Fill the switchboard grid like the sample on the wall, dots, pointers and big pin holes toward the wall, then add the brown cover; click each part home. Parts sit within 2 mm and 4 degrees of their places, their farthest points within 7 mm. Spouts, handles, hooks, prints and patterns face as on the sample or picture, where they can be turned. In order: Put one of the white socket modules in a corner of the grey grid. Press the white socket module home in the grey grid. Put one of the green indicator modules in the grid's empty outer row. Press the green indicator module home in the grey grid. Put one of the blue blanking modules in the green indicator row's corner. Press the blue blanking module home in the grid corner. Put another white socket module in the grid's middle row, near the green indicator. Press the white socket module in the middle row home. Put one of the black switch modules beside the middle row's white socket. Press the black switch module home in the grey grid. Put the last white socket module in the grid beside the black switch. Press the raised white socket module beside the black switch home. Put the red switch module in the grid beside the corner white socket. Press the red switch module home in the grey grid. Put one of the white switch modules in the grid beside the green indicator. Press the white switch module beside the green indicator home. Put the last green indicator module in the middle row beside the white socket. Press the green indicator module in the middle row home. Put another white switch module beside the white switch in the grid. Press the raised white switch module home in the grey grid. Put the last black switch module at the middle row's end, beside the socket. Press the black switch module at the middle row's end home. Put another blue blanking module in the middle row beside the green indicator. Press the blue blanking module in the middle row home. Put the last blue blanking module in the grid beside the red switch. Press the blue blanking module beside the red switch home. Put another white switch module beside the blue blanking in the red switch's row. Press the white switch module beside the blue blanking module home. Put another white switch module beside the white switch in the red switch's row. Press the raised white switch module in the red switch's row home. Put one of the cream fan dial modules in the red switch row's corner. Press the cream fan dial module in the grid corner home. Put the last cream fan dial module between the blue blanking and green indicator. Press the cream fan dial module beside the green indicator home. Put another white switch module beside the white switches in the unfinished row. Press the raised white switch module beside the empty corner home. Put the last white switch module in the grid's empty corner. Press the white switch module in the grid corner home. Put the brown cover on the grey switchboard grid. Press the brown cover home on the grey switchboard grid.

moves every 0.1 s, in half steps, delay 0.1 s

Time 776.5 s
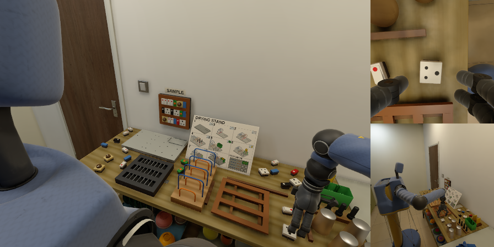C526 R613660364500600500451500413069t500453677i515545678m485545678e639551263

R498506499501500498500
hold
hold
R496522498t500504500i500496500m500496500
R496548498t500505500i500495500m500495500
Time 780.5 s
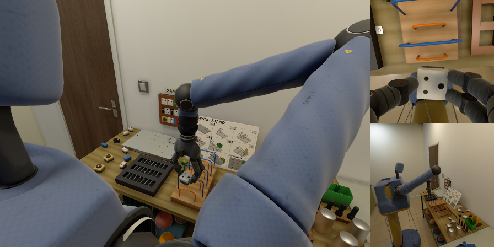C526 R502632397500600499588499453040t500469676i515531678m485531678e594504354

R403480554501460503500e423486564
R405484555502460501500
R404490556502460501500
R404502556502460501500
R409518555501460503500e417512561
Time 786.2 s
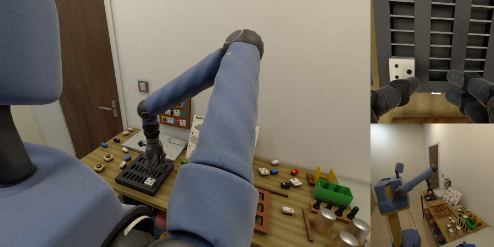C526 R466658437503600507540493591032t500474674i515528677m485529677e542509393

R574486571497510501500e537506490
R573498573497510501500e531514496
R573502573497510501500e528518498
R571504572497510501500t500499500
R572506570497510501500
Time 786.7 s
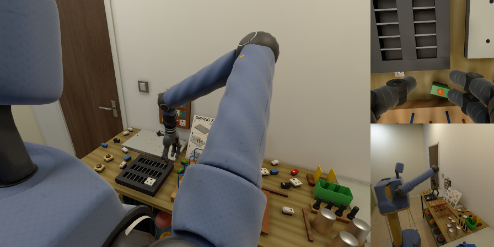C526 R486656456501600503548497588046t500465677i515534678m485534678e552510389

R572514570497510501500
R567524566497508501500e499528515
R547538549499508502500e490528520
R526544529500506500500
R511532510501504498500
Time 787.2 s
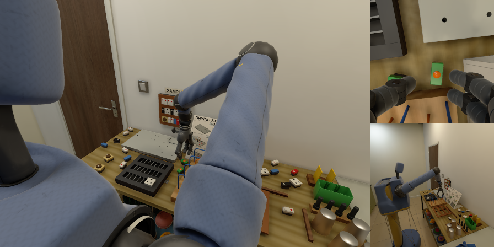C526 R502663472499600499555501583047t500464677i515534678m485534678e554516392

hold
hold
hold
R495516502t500504500i500496500m500496500
R492532503t500505500i500495500m500495500
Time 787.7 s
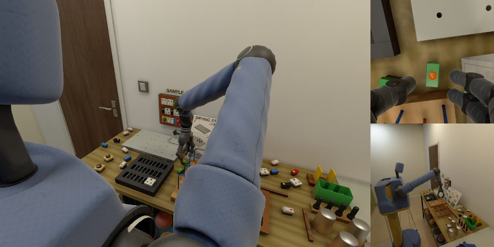C526 R504666472500600500556500583047t500464677i515534678m485534678e554519393

R493536501t500505500
R496526500t500505500i500495500m500495500
R498516499t500505500i500495500m500495500
R497510496t500505500i500495500
Rt500505500i500495500m500495500
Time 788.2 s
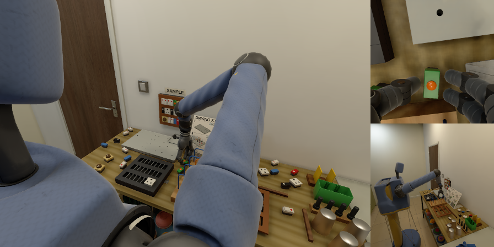C526 R503673473500600500556500583032t500472677i515527678m485527678e553524396

Rt500505500i500495500m500495500
Rt500505500i500495500
R498498499t500505500i500495500m500495500
Rt500502500i500495500m500495500
Rt500503499i500498499m500498499
Rt500510496i500493497m500494497
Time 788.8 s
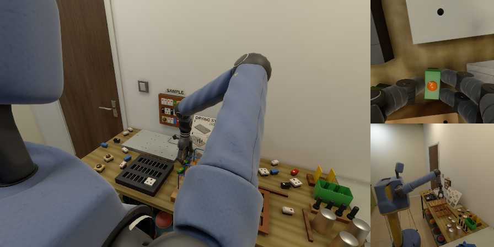C526 R503674473500600500556500583020t500478677i515521678m485521678e553525396

Rt500517493i500489496m500490496
Rt500518492i500487495m500488495
R498498499m500488496
hold
Rt500516494
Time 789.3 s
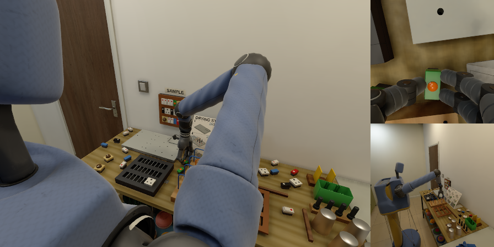C526 R503674473500600500556500583018t500480676i515520678m485521677e553525396

R496498498
hold
R495480497500502500500
R490450497500508500500
R481432497500518500500
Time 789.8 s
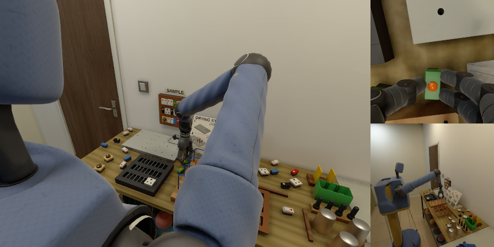C526 R503673473500600500556500583018t500480676i515520678m485521677e553524396

R470440493500530500500
R460460491500536500500
R452474489498540499500
R447480489498540499500
R446486488498540499500
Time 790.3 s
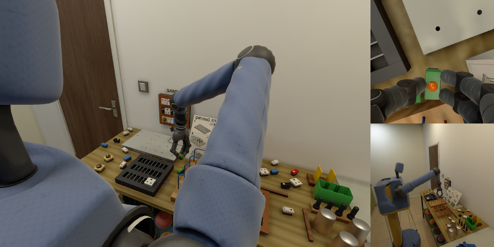C526 R495660471500600500576500565018t500480676i515520678m485521677e553519394

R446488486500540500500
R446490486501540498500
R446490488501540498500
R444492487498540499500
R444492487498540499500
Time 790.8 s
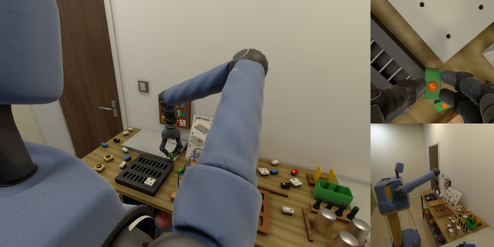C526 R482658468500600500594500534018t500480676i515520678m485521677e549522397

R444494487500540500500
R446496488500540500500
R446498488500540500500
R446502488500540500500
R444506487500540500500
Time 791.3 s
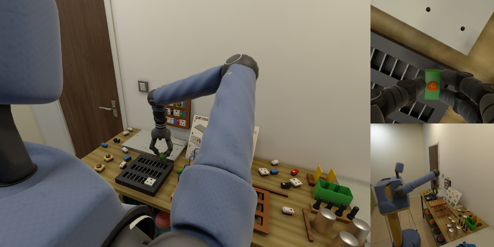C526 R468657465500600500600500497018t500480676i515520678m485521677e544527400

R452516489500540500500
R464528491498538499500e479536519
R477530493500530500500
R488516496500516500500
hold
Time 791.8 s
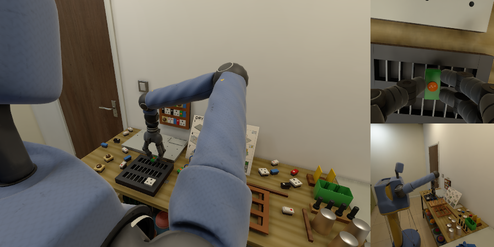C526 R457662463500600500593500464018t500480676i515520678m485521677e539534404

hold
hold
hold
R499500502501502498500
R501504503
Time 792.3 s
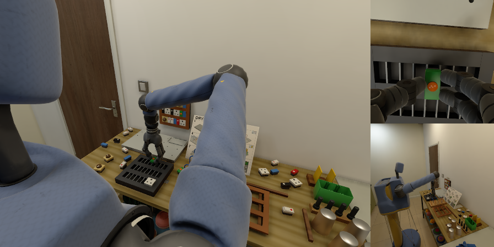C526 R457663463500600500593500462018t500480676i515520678m485521677e540535405

R499510502500502500500
R498512499
R498514499
R498514499
R498518499
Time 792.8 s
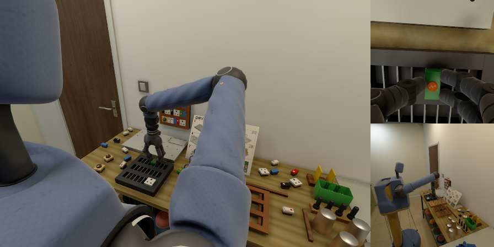C526 R458666463500600500592500461018t500480676i515520678m485521677e539537405

R496522498
R496518498
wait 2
R498502499t500508497i500493498m500494498
R498498499t500499500i500499500m500499500
R498496499t500498500i500501500m500501500
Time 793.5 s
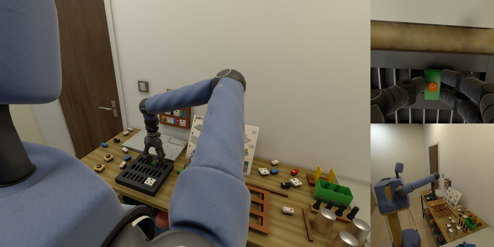C526 R458669463500600500592500461018t500480676i515520677m485521677e539539406

R496490498t500498500i500503500m500503500
R498468499t500497500i500504500m500504500
R505448496502500501500
R531456484503500504500t500497500i500502500m500501500
R552480473t500498500m500501500
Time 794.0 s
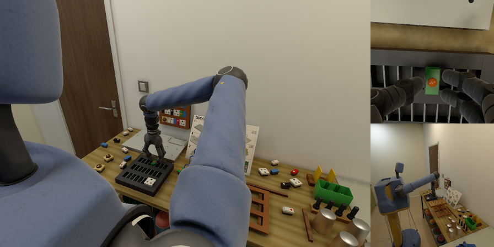C526 R458663463500600500592500461026t500476676i515524678m485524678e541536405

R540500480501500503500t500498500i500501500
R510510494
R493516501
R490522502
R491528500
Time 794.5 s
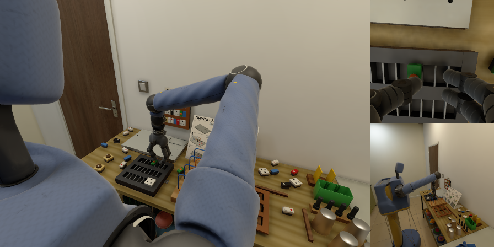C526 R465663460498600501592503461029t500473676i515525678m485525678e549536402

R493532501
R496528500
Rt500495503
Rt500493504
Rt500492505
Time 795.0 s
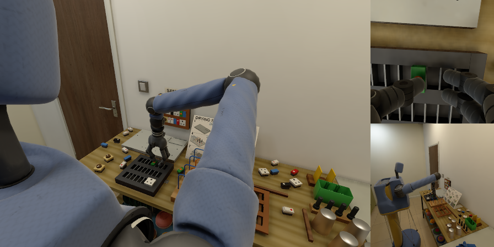C526 R463666461496600503592505461025t500478673i515525678m485525678e549538402

R501518498t500485505i500506500m500506500
R503482499t500479505i500509500m500509500e485480499
R504440502t500477505e488452489
R514402498497508496500t500486502
R531386489499514497500t500501499
